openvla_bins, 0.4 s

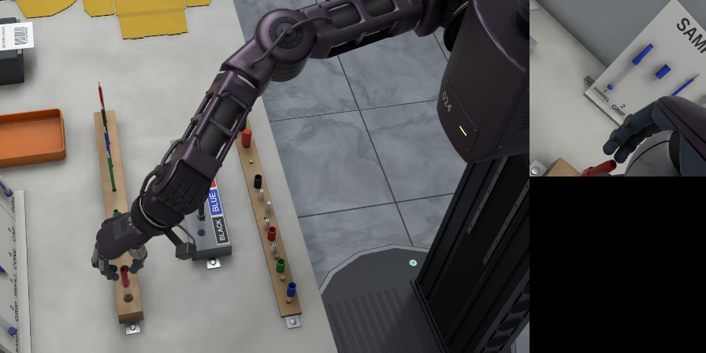R -216 142 1159, -6 60 80, -97 14 -18, 16, tips 13 24 104, 20 53 106, 6 54 105, -8 34 55, -18 33 50. Base. Camera 1146, 6 -60 -80

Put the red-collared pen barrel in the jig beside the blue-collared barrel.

127 133 134 128 128 128 10 128 132 128 128 123 128 128 122 128 128 128 128 128 128 128 128 128 128
